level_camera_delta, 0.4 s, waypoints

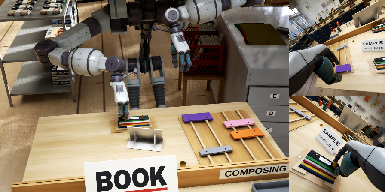R -117 944 1439, 0 100 0, 11 0 -99, 5, tips 12 40 154, 31 76 155, 9 55 87. L 163 753 1585, 0 100 0, -49 0 87, 38, tips 21 -29 153, 30 -87 155, 6 -87 155. Base. Camera 1022, -1 50 86, 100 2 0

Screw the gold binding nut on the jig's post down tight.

R500500500499500500495t510498499i492503499m500500500 L500500500500500500501t500500500i500500500 B500501500
